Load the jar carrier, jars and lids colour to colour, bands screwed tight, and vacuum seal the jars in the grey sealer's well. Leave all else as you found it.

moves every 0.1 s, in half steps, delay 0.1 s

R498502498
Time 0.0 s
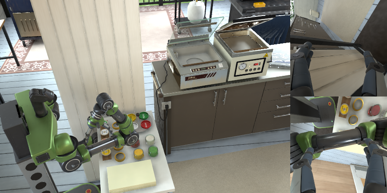C539 R421784518500600500588500548126t500425646i512574647m488574647e459810541 L427931613582554521455581463126t500575645i512426647m488426647e307888581

B498498502
L498502498 B492493508
L498502498 B485486517
B478478525
B471471532
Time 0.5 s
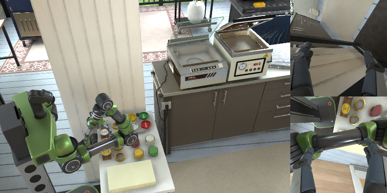C539 R419784515500600499585501552126t500425646i512574647m488574647e456810539 L420931609580554524457581461126t500575645i512426647m488426647e302888571

B465466538
B461461543
B458457547
B455454551
B454453553
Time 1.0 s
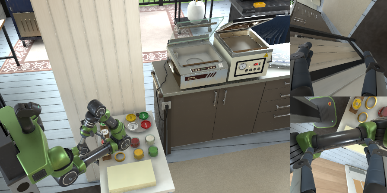C539 R413784500500600499577501564126t500425646i512574647m488574647e448810532 L401931594576554536463581455126t500575645i512426647m488426647e291888544

B454453553
B455454551
B457456549
B460459545
B464463541
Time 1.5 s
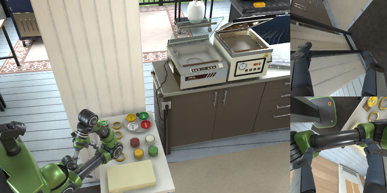C539 R409784480500600500563500578126t500425646i512574647m488574647e439811517 L379931570568554550473582449126t500575645i512426647m488426647e282888500

B469469535
B475476528
B481483520
B488489513
hold
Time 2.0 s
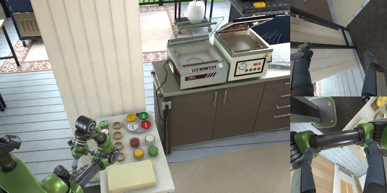C539 R409784469500600500554500584126t500425646i512574647m488574647e434812508 L369931555562554557479582446126t500575645i512426647m488426647e280889472

hold
hold
hold
R504502496
hold
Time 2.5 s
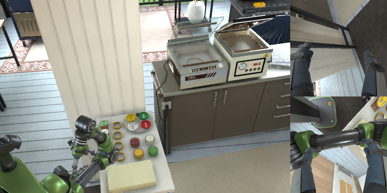C539 R409784470500600499554500584126t500425646i512574647m488574647e434811507 L368931555561554558479581446126t500575645i512426647m488426647e280889470

hold
hold
hold
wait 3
R504500500 L502500500
R504494500e483478513 L502492500e498488494
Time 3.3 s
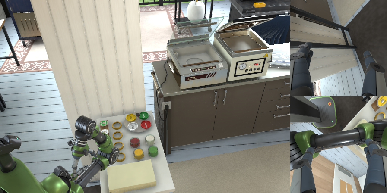C539 R409784469500600500554500584126t500425646i512574647m488574647e434811507 L368931555561554558479582446126t500575645i512426647m488426647e280888470

R504484502e481470511 L502484500e498480494
R504476502e481462511 L502476500e498470494
R504470502e481456511 L502472500e498464494
R504464500e481448511 L502464500e498456494
R504456500e481442513 L502456500e498450494
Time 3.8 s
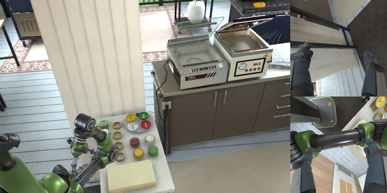C539 R409779469500600500554500584126t500425646i512574647m488574647e434807507 L368926555561554558479582446126t500575645i512426647m488426647e280884470

R504450500e481434513 L502448500e498448494
R504442502e481426513 L502442500e498448494
R504444502e481428513 L502444502e498448494
R504446502e481432513 L502446502e498448494
R504452502e481438513 L502452502e498448492
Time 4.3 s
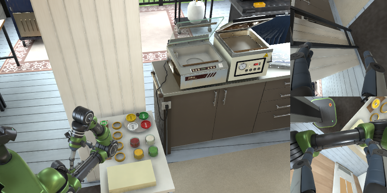C539 R409767469500600500554500584126t500425646i512574647m488574647e434794507 L368914555561554557479581446126t500575645i512426647m488426647e280873470

R504454500e481438513 L504454500e496448492
R504454500e481440513 L504454500e496448492
R504454500e481438513 L502452500e498448492
R506452502e481436513 L502450500e498448492
R506454502e481438513 L502454500e498448492
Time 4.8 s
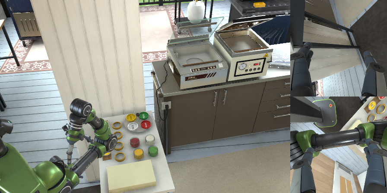C539 R409754469500600500554500584126t500425646i512574647m488574647e435781507 L368901555561554558479582446126t500575645i512426647m488426647e280860470

R504456502e479440513 L502456500e498448492
R504454502e479438513 L502454502e498448492
R504454502e479438513 L502454502e498448492
R504454502e479438513 L504454502e498448492
R504452500e479436513 L504452500e496448492
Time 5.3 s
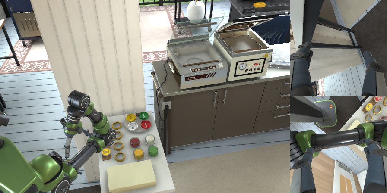C539 R409744469500600500554500584126t500425646i512574647m488574647e435772507 L368891555561554558479582446126t500575645i512426647m488426647e280851470

R504452500e479436513 L504452500e496448492
R506454500e479438513 L502452500e495448490
R506456502e479440513 L502454500e495448490
R506456502e479440513 L502456500e495448490
R504452502e479436515 L502452500e496448492
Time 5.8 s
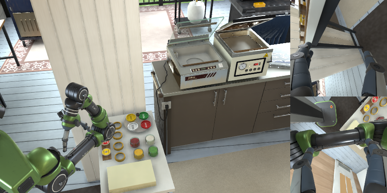C539 R409733469500600500554500584126t500425646i512574647m488574647e435761507 L368880555561554558479582446126t500575645i512426647m488426647e280840471

R504452502e477436515 L502452500e496448492
R504452502e477438515 L502452502e496448492
R504452502e479436513 L504452502e498448492
R504454502e479438513 L504454502e498448492
R506452500e479436513 L504452500e495448490
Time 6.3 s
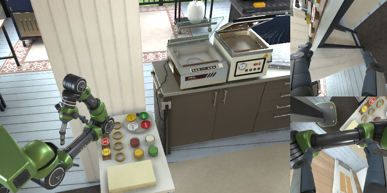C539 R409722469500600500554500584126t500425646i512574647m488574647e435749507 L368869555561554558479582446126t500575645i512426647m488426647e280828471

R506454500e479440513 L502456500e495448490
R506454502e477438513 L502454500e495448490
R504454502e477438515 L502454500e495448490
R504454502e477438515 L504452500e495448490
R504454502e477438515 L504454500e495448490
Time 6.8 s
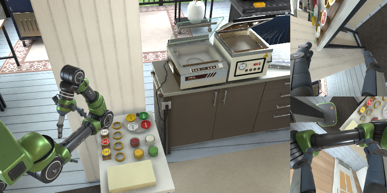C539 R409710469500600500554500584126t500425646i512574647m488574647e435738507 L368857555561554558479582446126t500575645i512426647m488426647e280817471

R504456502e477440513 L504456502e495448490
R506456502e477440515 L504454502e495448490
R506454502e477438515 L502454502e495448490
R506452500e477438515 L502452500e495448490
R504454500e477438515 L502454500e495448490
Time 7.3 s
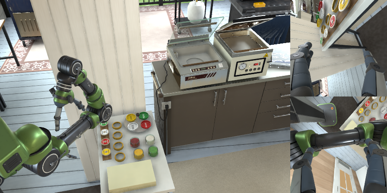C539 R409700469500600500554500584126t500425646i512574647m488574647e435727507 L368846555561554558479582446126t500575645i512426647m488426647e280806471

R504452500e477436515 L504452500e495448490
R506454502e477438515 L504454500e495448490
R506458502e477442515 L504458502e495448490
R506466502e475450514 L504466502e495448490
R506474502e475458514 L504472502e495456490
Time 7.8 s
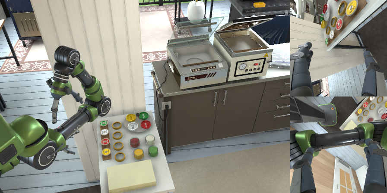C539 R409688469500600500554500584126t500425646i512574647m488574647e435716507 L368835555561554558479582446126t500575645i512426647m488426647e280795471

R506480502 L502480500e495468488
R504488502 L502488500e495482488
hold
hold
R506502502
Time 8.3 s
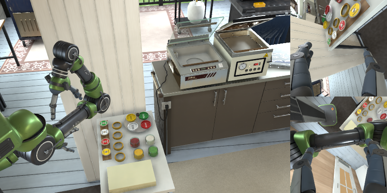C539 R409684469500600500554500584126t500425646i512574647m488574647e435712507 L368831555561554558479582446126t500575645i512426647m488426647e280789471

hold
L504502500
hold
R506500502 L504500500
R504488502e475474515 L504490500e495484490
R504474502e475458515 L504474502e495468490
R504462502e475446515 L502462502e495454490
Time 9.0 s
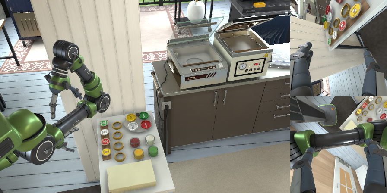C539 R409681469500600500554500584126t500425646i512574647m488574647e435709507 L368828555561554558479582446126t500575645i512426647m488426647e280787471

R506464500e477448515 L502464500e495454490
R506476500 L502476500e495468488
R506490502 L504490500
hold
hold
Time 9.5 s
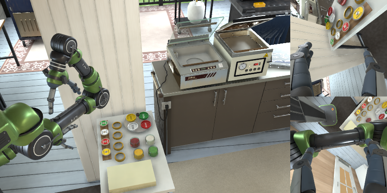C539 R409676469500600500554500584126t500425646i512574647m488574647e435704507 L368823555561554558479582446126t500575645i512426647m488426647e280781471

hold
hold
R504502500498500500500t500501500i500499500m500499500 L504502498t500499500i500501500m500501500
R504506494490502505500t500509500i500491500m500491500 L509506485496504496500t500491500i500509500m500509500
R503508488477504509500t500512500i500488500m500488500 L518510467489508491500t500488500i500512500m500512500
R505510480457506519500t500511500i500489500m500489500 L532514438481516481500t500489500i500511500m500511500
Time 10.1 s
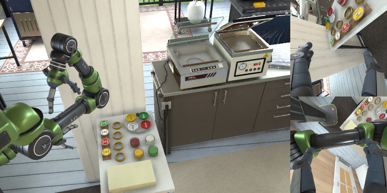C539 R409676469499600498554502584126t500427646i512571647m488571647e435704507 L369823554562554557479581446126t500573646i512428647m488428647e280781471

R506510474437508526500t500510499i500490499m500490499 L543516413472524474500t500489500i500511500m500511500
R508502473426510530500t500511500i500489500m500489500 L548512393466528466500t500489500i500511500m500511500
R513494477420508531500t500511500i500489500m500489500 L547504383462530460500t500493501i500505501m500505501
R517484483418506531500t500503500i500498500m500498500 L543496377457528454500t500499500i500501500m500501500
R521478489418504529500t500513500i500490500m500490500 L535492376453524453500t500497500i500503500m500503500
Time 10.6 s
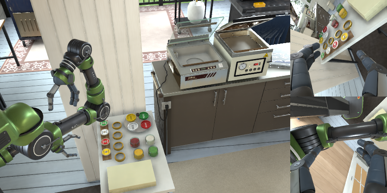C539 R409676462478583449553554565088t500447646i512552647m488552647e433729499 L378825532583547531486571431092t500555646i512445647m488445647e275779466

R526474494418502529500t500501500i500500499m500500499 L523490378449520449500t500485500i500513500m500513500
R532470498418500529500t500513500i500490500m500490500 L511492383447514449500t500500499i500499500m500499500
R538470506416496529500t500498500i500500499m500500499 L496496396443504449500t500489500i500509500m500509500
R547470511416492529500i500500501m500500501 L481504411439496451500t500506499i500496499m500496499
R553476519418488529500i500503500m500503500 L462518432439484455500
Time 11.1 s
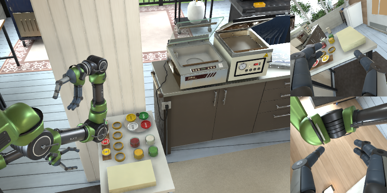C539 R413668460465536413538590522073t500456646i512545647m488545647e428747489 L381822507597522509498545411082t500549646i512450648m488450648e270777462

R558482527420486531500 L449528451442476461500
R564492536420484533500 L450532471452476473500
R571500542422482535500 L459528486465480482500
R579512549424478539500 L480518495479486489500
R583524555426476540500 L494510498
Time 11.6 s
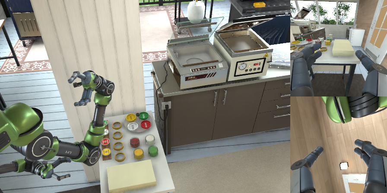C539 R426662466475470408516592465080t500451646i512548647m488548647e418767470 L371826497598501519519504402087t500553645i512448646m488448646e264774458

R588538559428472544500
R590550561431472546500
R592566563433470550500
R592578563435468552500
R592592563441466556500
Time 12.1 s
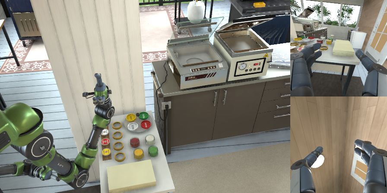C539 R445669479510422438501563422080t500451646i512548647m488548647e403780447 L370827497598500522522500402087t500553645i512448646m488448646e264774458

R590600561445468557500
R588608561451468559500
R587612557455468561500
R587614555462470562500
R587616551466472562500
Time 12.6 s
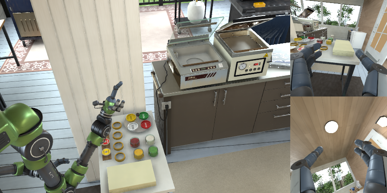C539 R467693495561422485506524403080t500451646i512548647m488548647e389783428 L370827497598500522522500402087t500553645i512448646m488448646e264774458

R581616551472472562500
R577620548476474562500
R571626544480478561500
R566632540479482559500
R556636537481484559500
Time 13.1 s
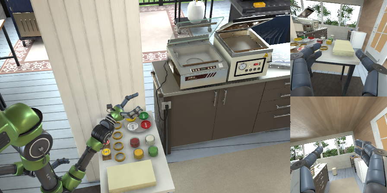C539 R482717507588454510517510402080t500451646i512548647m488548647e387783426 L370827497598500522522500402087t500553645i512448646m488448646e264774458

R548638535481486559500
R540642530481488559500
R534646526483490557500
R525648523483490557500
R517650521483492559500
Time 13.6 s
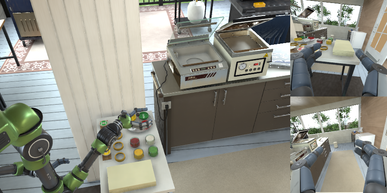C539 R491748515597499523524505403080t500451646i512548647m488548647e389783427 L370827497598500522522500402087t500553645i512448646m488448646e264774458

R511648515484494561500
R505650512484496561500
R496650508484496563500
R490650505484498565500
R482648501482500571500
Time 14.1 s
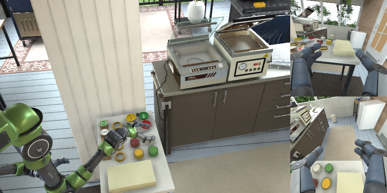C539 R492786518583550525526505403080t500451646i512548647m488548647e393783431 L370827497598500522522500402087t500553645i512448646m488448646e264774458

R474646498482502575500
R468636496481502579500
R461626492479504581500
R459602492477506584500
R461578490477508582500
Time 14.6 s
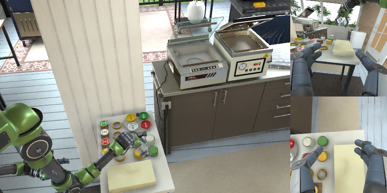C539 R485814517546587515522505403080t500451646i512548647m488548647e401782437 L370827497598500522522500402087t500553645i512448646m488448646e264774458

R472548494482506565500
R482526495487504545500
R490512497492502527500
R496506500497502514500
hold
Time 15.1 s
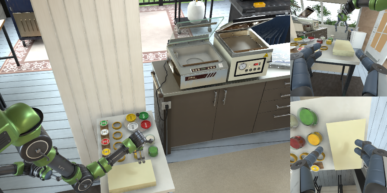C539 R477825515502600501516500401080t500451646i512548647m488548647e413778445 L370827497598500522522500402087t500553645i512448646m488448646e264774458

hold
hold
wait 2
R506506502 L506504498
R508508502 L508506498
L510506497
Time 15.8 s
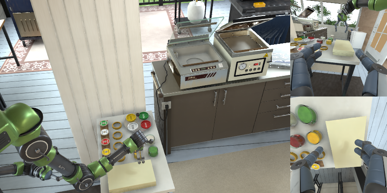C539 R476825515501600501516501401080t500451646i512548647m488548647e413778446 L370827497598500522522500402087t500553645i512448646m488448646e264774458

hold
R504506502
hold
hold
hold
B497496502
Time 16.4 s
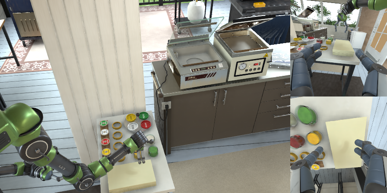C539 R477826515501600501516501401080t500451646i512548647m488548647e413778446 L371828497598500522522500402087t500553645i512448646m488448646e263774459

B491488506
B482477512
B475466517
B469458521
B466453524
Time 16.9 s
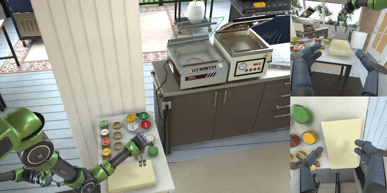C539 R479826506501600501521501402080t500451646i512548647m488548647e419778433 L374828482596500527527500404087t500553645i512448646m488448646e268774440

B465451525
R502506508498500500500 B466452525
L500504506 B469455523
B474461520
B479470515
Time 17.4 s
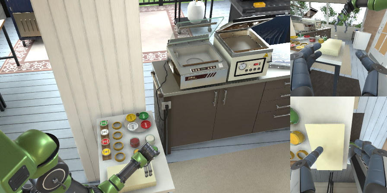C539 R486827492501600501528500404080t500451646i512548647m488548647e428778416 L383828459594500535535500406087t500553645i512448646m488448646e279774410

B485481510
hold
B498498502
B499497504
B498492508
